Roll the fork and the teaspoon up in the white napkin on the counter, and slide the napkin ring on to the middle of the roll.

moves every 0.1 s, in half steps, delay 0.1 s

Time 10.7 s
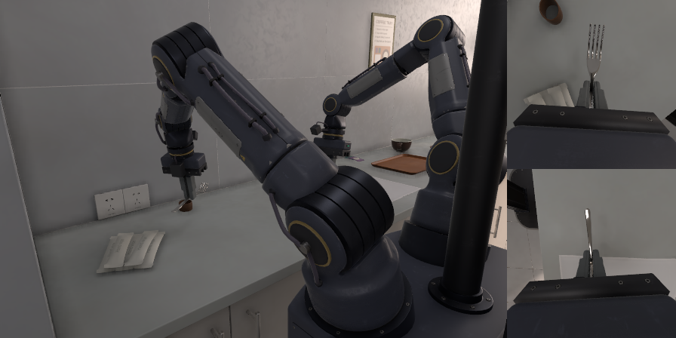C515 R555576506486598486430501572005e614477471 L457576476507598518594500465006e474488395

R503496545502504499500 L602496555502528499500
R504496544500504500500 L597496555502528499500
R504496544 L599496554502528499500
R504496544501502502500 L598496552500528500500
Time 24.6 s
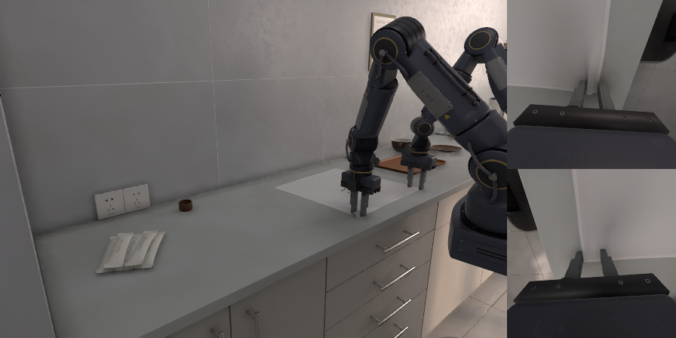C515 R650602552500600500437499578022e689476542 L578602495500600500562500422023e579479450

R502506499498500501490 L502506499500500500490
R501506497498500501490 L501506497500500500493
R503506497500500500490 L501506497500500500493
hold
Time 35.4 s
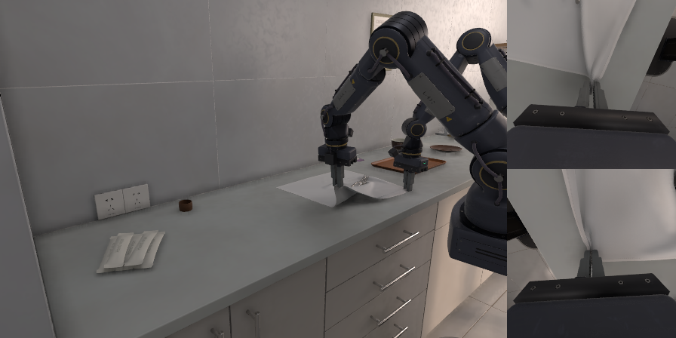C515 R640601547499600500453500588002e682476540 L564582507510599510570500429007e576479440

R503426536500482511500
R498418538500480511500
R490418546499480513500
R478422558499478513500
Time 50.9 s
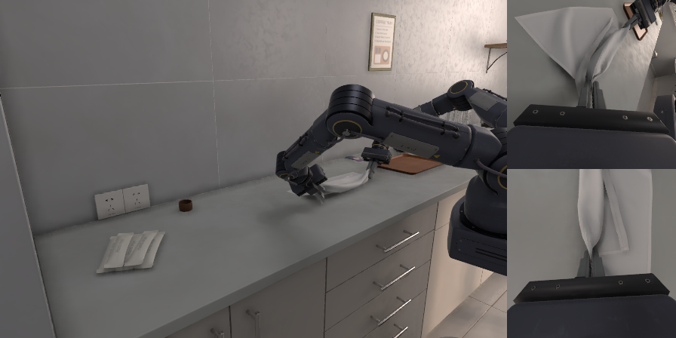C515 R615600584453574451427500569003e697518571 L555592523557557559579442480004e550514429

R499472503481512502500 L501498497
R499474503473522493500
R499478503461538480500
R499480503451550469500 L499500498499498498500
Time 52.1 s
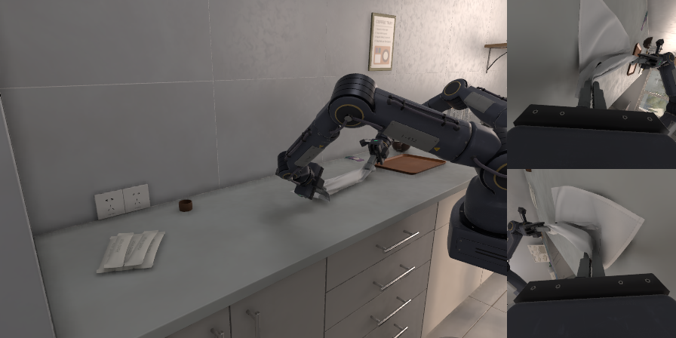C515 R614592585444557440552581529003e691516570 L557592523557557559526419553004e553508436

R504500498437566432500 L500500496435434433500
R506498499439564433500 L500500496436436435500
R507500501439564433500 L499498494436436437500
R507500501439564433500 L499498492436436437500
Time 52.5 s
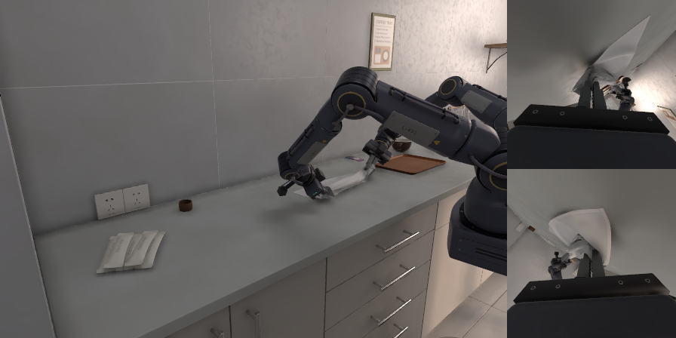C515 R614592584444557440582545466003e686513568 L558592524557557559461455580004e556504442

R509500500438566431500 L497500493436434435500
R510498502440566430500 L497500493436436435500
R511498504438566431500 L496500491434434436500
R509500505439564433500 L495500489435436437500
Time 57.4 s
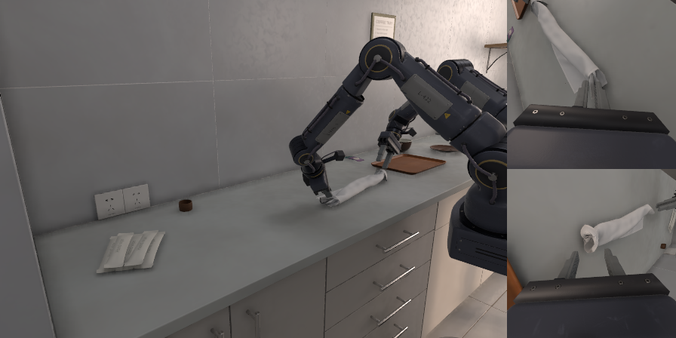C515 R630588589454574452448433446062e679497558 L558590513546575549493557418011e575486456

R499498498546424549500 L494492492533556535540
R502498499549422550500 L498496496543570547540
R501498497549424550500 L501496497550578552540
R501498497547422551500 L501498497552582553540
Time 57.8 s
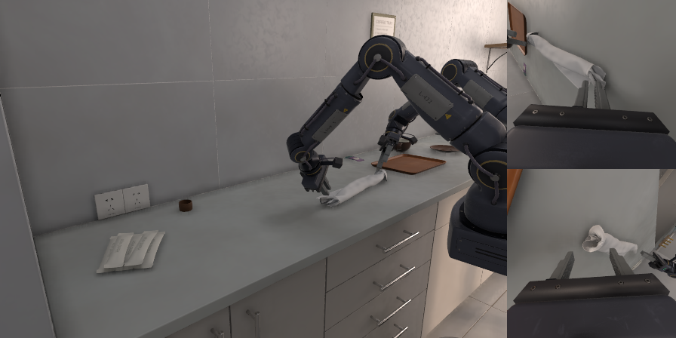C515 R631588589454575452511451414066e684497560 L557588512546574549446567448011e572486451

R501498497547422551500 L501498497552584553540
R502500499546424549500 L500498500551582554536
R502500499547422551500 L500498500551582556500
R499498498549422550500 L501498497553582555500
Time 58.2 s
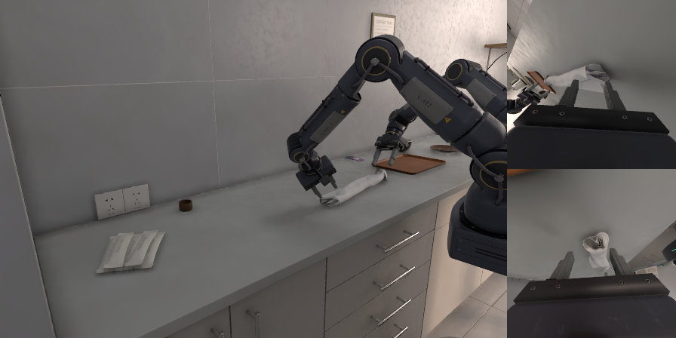C515 R631588589454574451568494427066e689499562 L557588512546574549412544515061e569487445

R499498498549424550500 L501498497552584553500
R501498497547422551500 L501500497552584553500
R502498499546422549500 L502500499551582554500
R502500499547422551500 L502500499551584556500
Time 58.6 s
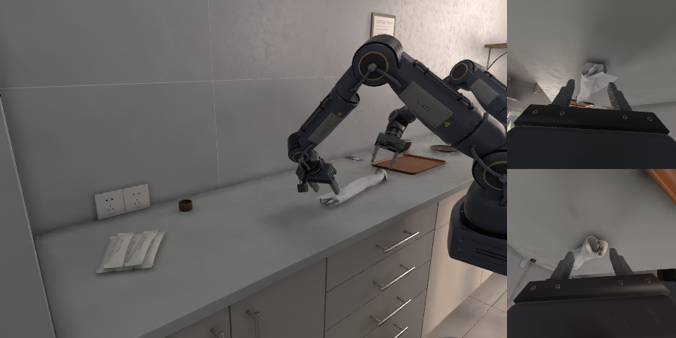C515 R630588589454574451589542480066e694501564 L557588511546574549432494573062e565489439

R502500499547424551500 L502498499551582554500
R501500497549424550500 L501498497552584553500
R501498497549422550500 L501498497552584553500
R501498497547422551500 L499500498552582553500
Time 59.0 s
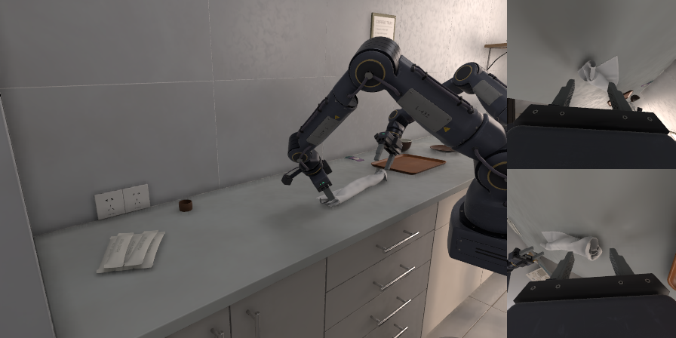C515 R630588589454575452561566543066e699503565 L557588511546574549494448585062e562492434

R502500499546424549500 L500500500551582554500
R502498499549422550500 L502498499551584556500
R501498497549422550500 L501498497551584556500
R501500497547424551500 L501500497552582553500
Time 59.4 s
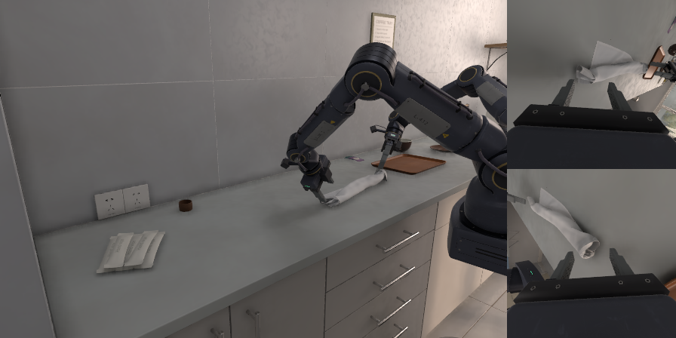C515 R631588589454575452493551586066e704506567 L557588512546575548566435538062e559496428

R501500497546424549500 L501500497552582553500
R502500499542432545500 L502498499550582552500
R500498500538440540500 L502498499551582554500
R499498498529454531500 L502500499546574549500
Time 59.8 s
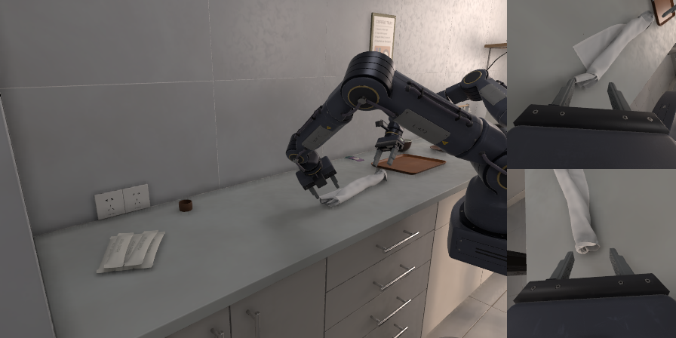C515 R631588589454574451444518581066e708510569 L557588512546574548589460477062e555501423

R501498497521468521500 L501500497541564543500
R501500497509484511500 L501500497532550532500
L501500497521536523500
R502498499500500500500 L500500500510518513500
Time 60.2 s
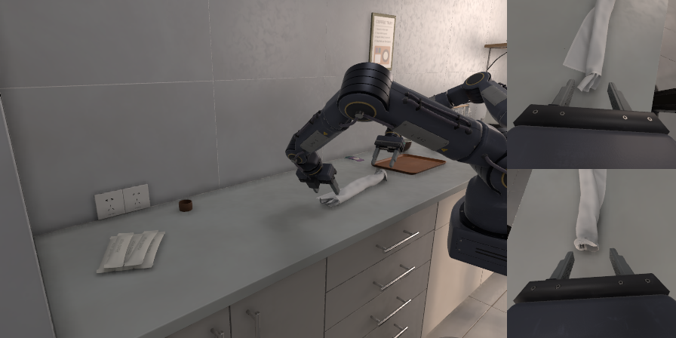C515 R630589589454574451428500569066e709511569 L557588511546574549576496435062e553505419

L502498499
hold
R501500497
R500502496500500500512 L503500501
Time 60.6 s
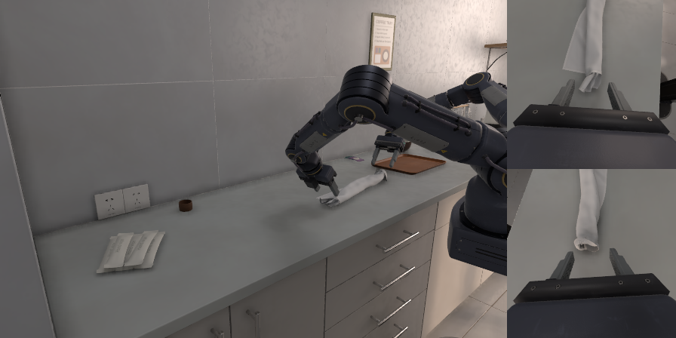C515 R631588589454574451428500569066e709511569 L557588512546575548573500431062e553505419

R492508482 L513510509
R485518467 L527520521
R479524459 L536526527
R479528459 L536526527
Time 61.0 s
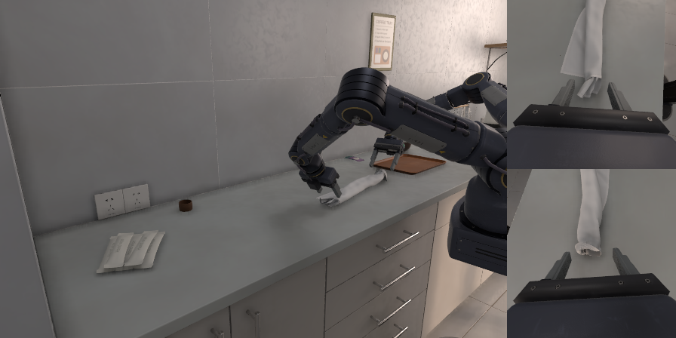C515 R628592584454574451428500569078e709511569 L562592515546575548573500431062e552507422

R483528466 L528528523
R488528477 L518528516
R488528483 L515528513
R489526485 L513526509
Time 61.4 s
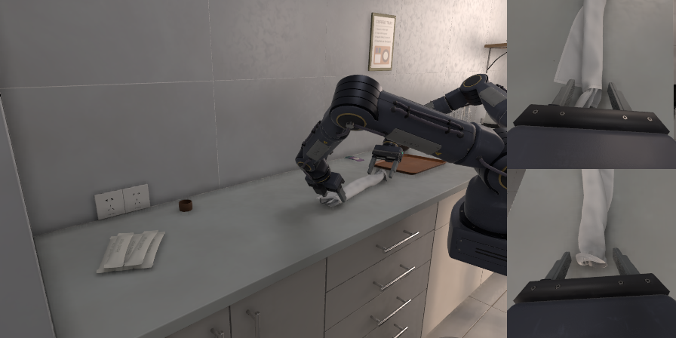C515 R624598579454574451428500569078e707514570 L566598520546575548573500431062e551511427

R494516492 L507516506
hold
hold
R502498499500500500460 L501500497502500499460
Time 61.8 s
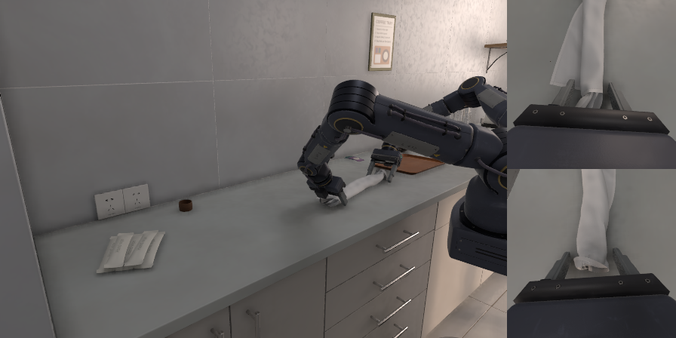C515 R623600578454574451428500569078e706515570 L567600521546575548573500431062e550512428

R502498499500500500460 L501498497502500499460
R502498499500500500460 L501498497500500500460
L502500499498500501460
L502500499500500500490
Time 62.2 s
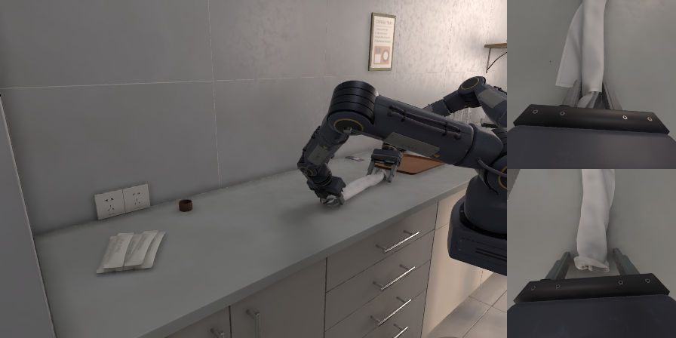C515 R624600578454574451427500569067e706515570 L567600521546574549573500431025e550512428

R499498498500500500460 L499500498500500500490
R499498498500500500490 L501500497500500500490
R501498497500500500490 L501500497500500500490
R502500499500500500490 L501500497500500500493
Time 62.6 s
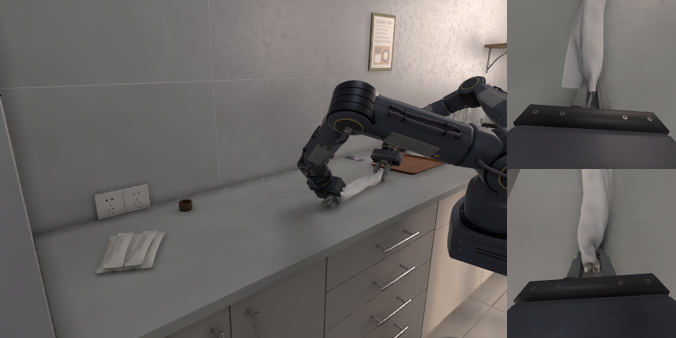C515 R624600578454574451427500569027e706515570 L567600521546574549573500431010e550512428

R502498499502500499490 L502500499500500500495
R501498497502500499490
R501498497500500500492
R500500500500500500494
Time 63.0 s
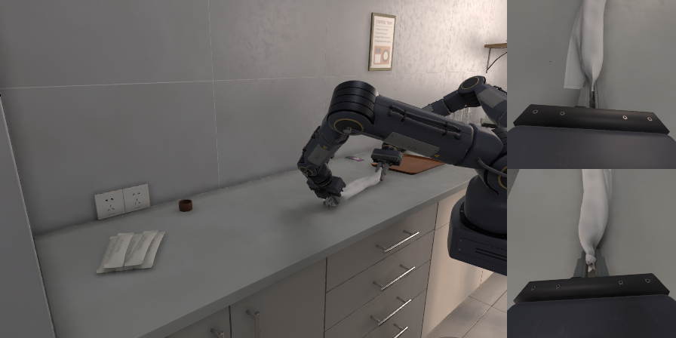C515 R624600578454575451427500569008e706514570 L567600521546574549573500431006e550512428

hold
R501500497
hold
hold
R502500499500500500490
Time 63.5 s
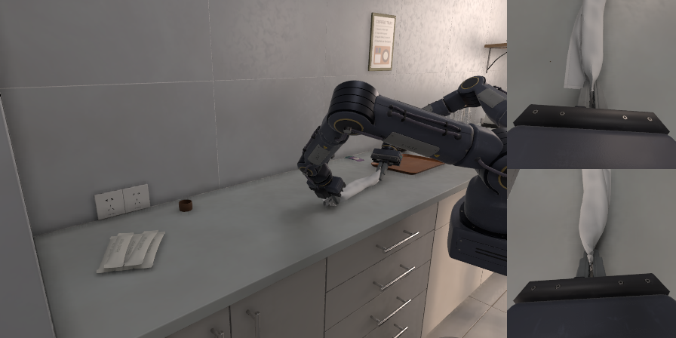C515 R623600578454575452428500569005e706514570 L567600521546574549573500431006e550512428

hold
hold
hold
hold
hold
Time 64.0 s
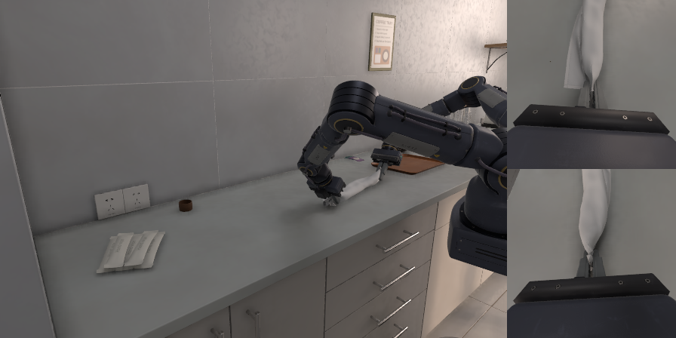C515 R623600578454574451428500569004e706515570 L567600521546574549573500431006e550512428

R502494499495500504500 L499492498503500497500
R503486501493500508500 L498486496505498491500
R503484501486506504500 L498484496502488484500
R502486499481514497500 L501486497493478475500
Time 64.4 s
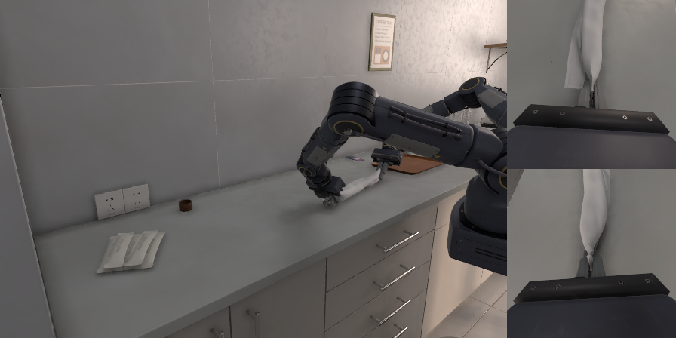C515 R624599578452571449428501569004e708516571 L567599520548571551574498432006e550514425

R502490499475526489500 L499490498482464464500
R503492501469534481500 L497492499471450454500
R501494502464540473500 L497494499458438445500
R498496501461542467500 L499496498449434440500
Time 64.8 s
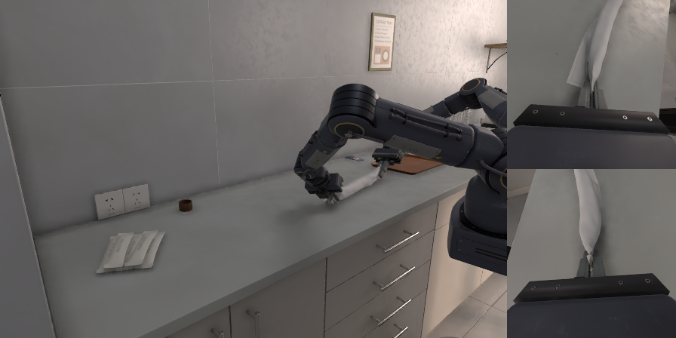C515 R624597579448566446444522580004e707516571 L566597520552566555585467459006e550513426

R498496501461544463500 L498496501445430437500
R501496502464544464500 L498498501444430440490
R503498501463546462500 L499498498442428439500
R503500501462546460500 L497498497440428439500
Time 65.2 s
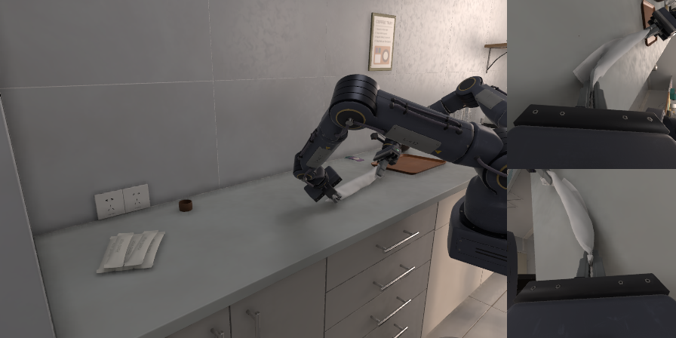C515 R623597579447564444480555581004e703514570 L566597521553564556565427521005e553507432

R501498502462546460500 L497500497440428439500
R502498504465546461500 L495500498441430441500
R504498505464546459500 L494498496441428441500
R504498505464548459500 L494498496441428441500
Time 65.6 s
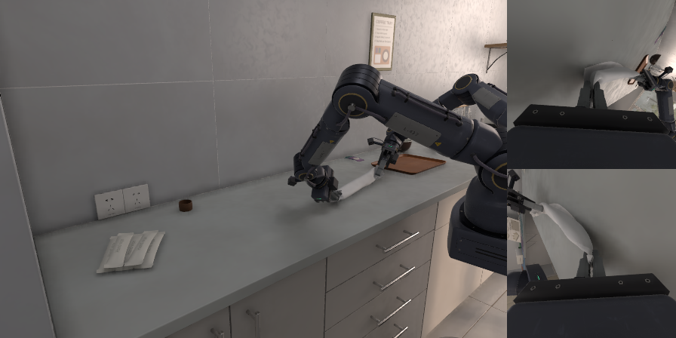C515 R623597579447564444523574563004e699511569 L566597521554564555507431572005e556503439

R505498506465546461500 L493500494441428441500
R505498506464548459500 L493500494440428439500
R505500506464546459500 L492502493441430441500
R506500508466546458500 L492502493439430442500
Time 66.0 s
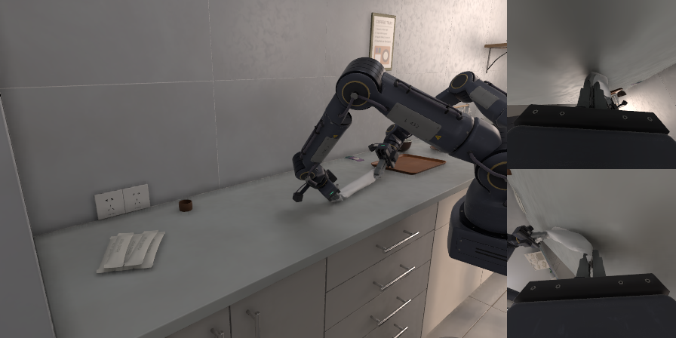C515 R622597578448563443564574523004e695509568 L566596522554563556439483577005e560500445

R506500508469544461500 L492502493443434447500
R509498509474538468500 L491502491452444456500
R509500509480530476500 L491502491463456466500
R509500509487520482500 L491502491472470477500
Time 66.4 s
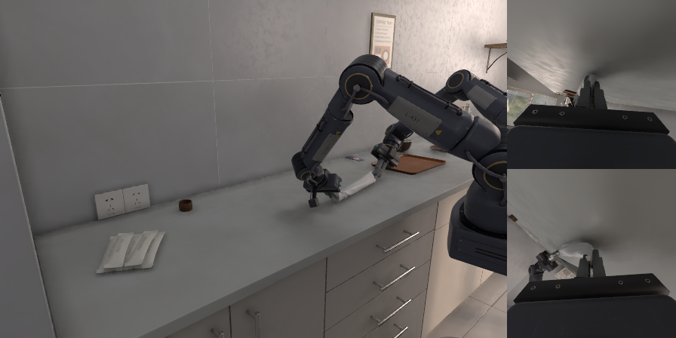C515 R622597579447563443580560493004e692508567 L566596522553563556417528548005e563498449

R508500507495512489500 L493502490484484490500
L493500490492494497500
hold
hold
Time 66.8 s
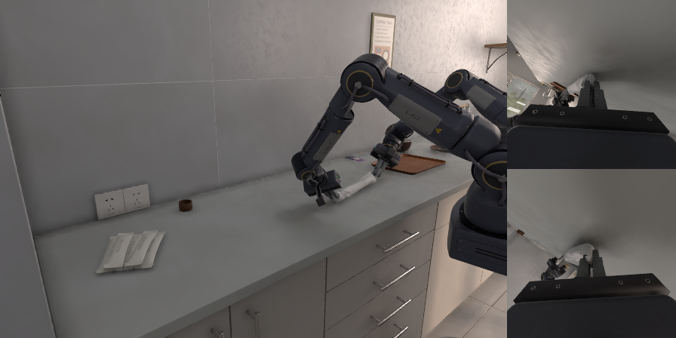C515 R622597579447563443582555484004e691508567 L566596522553563556415539536005e563497450

hold
hold
R507500506499506494500 L497502493491492495500
R507500506495510489500 L497502493480480485500
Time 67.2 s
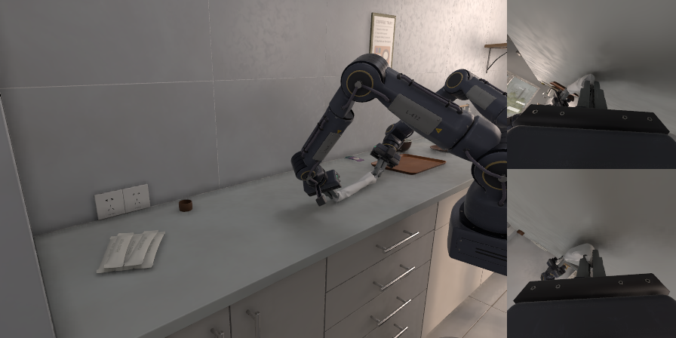C515 R622597579447563444583554483004e691508567 L566596522553563557415541533005e564497451

R507500506489516485500 L497502493468466473500
R506500504485522481500 L497502493459454462500
R506500504480528476500 L498500495450442452500
R506500504479530472500 L497500493445436446500
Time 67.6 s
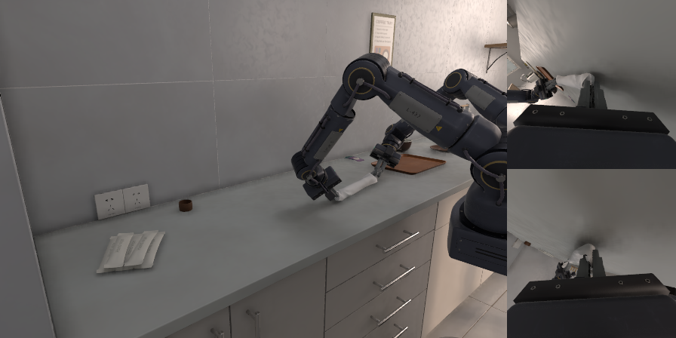C515 R622597579447563444585539465004e690507566 L566597522553564556427568492005e566496454

R506500504478532470500 L497502493441432443500
R506500504478532470500 L497502493441432443500
R506500504481530473500 L497502493444436448500
R506502504485526476500 L499502492452444456500
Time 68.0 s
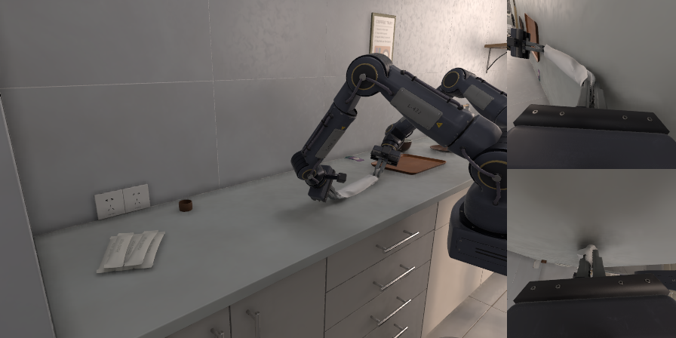C515 R622597579447564444580515442004e687506565 L566597523553564556475574438005e570495459

R507502501492520477500 L498504490460456470500
R511504500500514480500 L500506489467470484500
R510506498508508483500 L501508488474484501500
R513510499514502483500 L503510488481494511510
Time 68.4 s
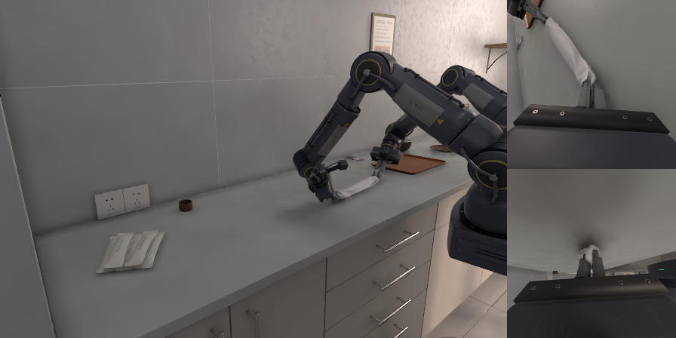C515 R622598578450569448574503433004e685502563 L566598522550569552502559419005e574493463

R511506500512500488500 L501508488488500512507
hold
L496502491497500503500
hold
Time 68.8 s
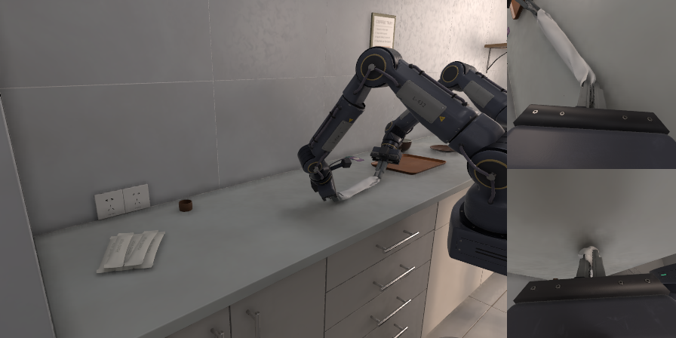C515 R623599579454574451574502433004e684500562 L566599521546574549500555417015e576492464

hold
hold
L502498499
L501496497
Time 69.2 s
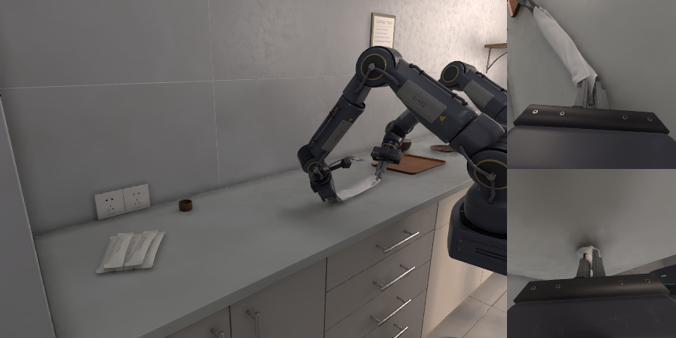C515 R623599579454574451574502433004e684500561 L566599521546574549500555416012e576491464

R501500497 L497480493
L492466488
L490462487
L489466485
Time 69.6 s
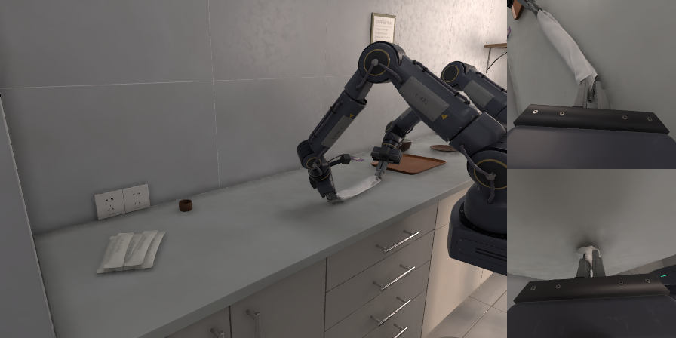C515 R623599578454574451574502433004e684500562 L565593519546574549500555416012e578488461

L489470485
L489476485501502502540
L493484490508512507540
L494490492515524515540
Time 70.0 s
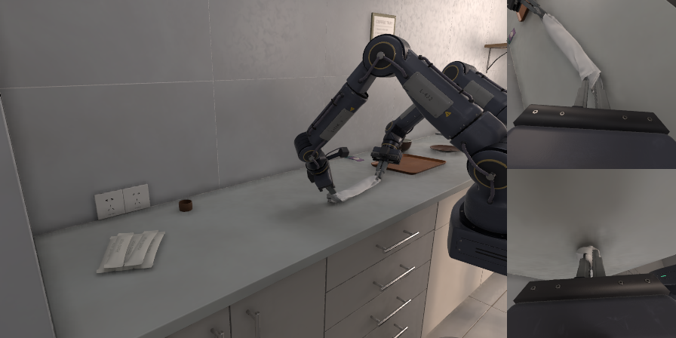C515 R623599578454574451574502433004e684500562 L563588517546575549496556418012e578485459

L498496496525542526540
L499498498533556535528
L502498499545570546500
L501498497549578550500
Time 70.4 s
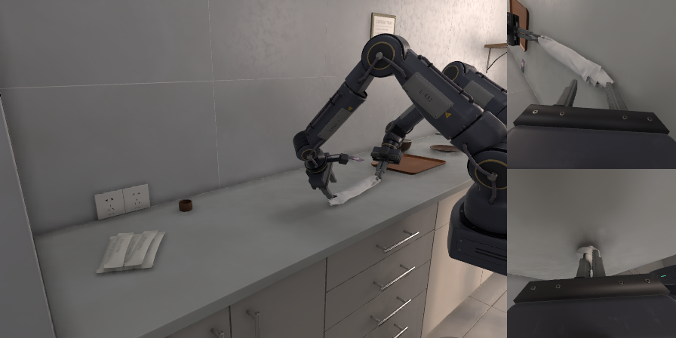C515 R623599578454574451574502433004e684500562 L562588516546574548454567442052e576485455

L501498497552582553500
L499498498553584555500
L499500498553582555500
L502498499551582554500
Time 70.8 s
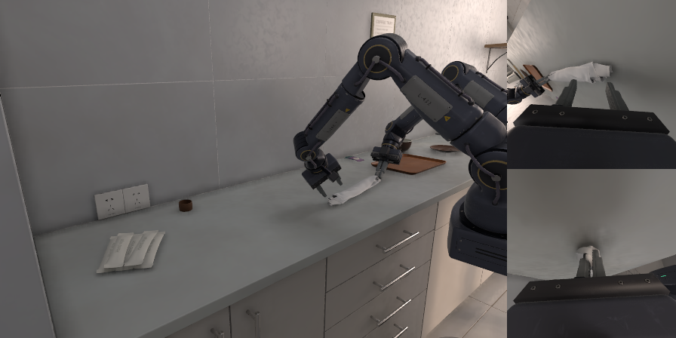C515 R623599578454574451574502433004e684500562 L562588516546574549413549507054e572486449

L502498499551582554500
L502498499553584555500
L501498497552584553500
L501498497551582554500
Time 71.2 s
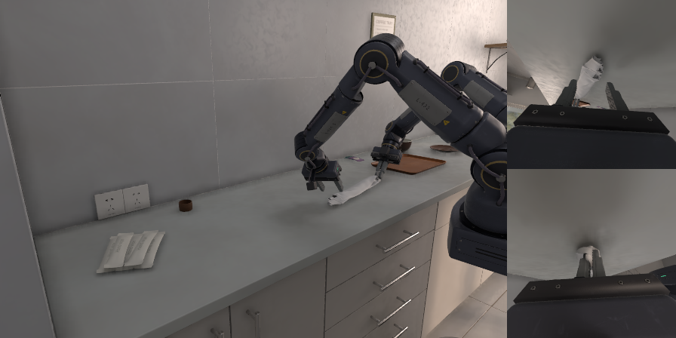C515 R623599578454574451574502433004e684500562 L562588516546574549426502567054e568488444

L500498500551584556500
L502500499553584555500
L501500497552584553500
L501500497551582554500
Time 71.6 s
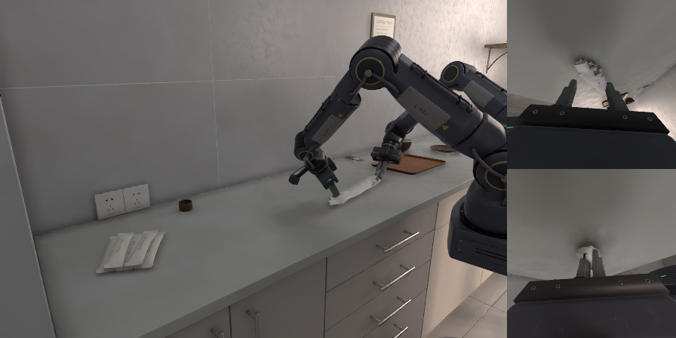C515 R623599578454574451574502433004e684500562 L562588516546574549485452587054e564490438

L500498500551582554500
L502498499551582554500
L501498497552582553500
L501500497552582553500
